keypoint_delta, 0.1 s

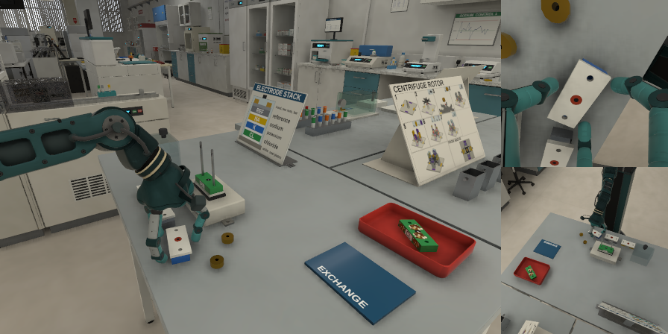R -153 361 459, 0 100 0, -94 0 -34, 71, tips 0 -44 152, 38 22 153, -38 22 152. Base. Camera 385, 0 41 91, 100 0 0

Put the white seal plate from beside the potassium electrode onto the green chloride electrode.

R500500500496500499504500502t500502500i499499500m501500500 B500500500
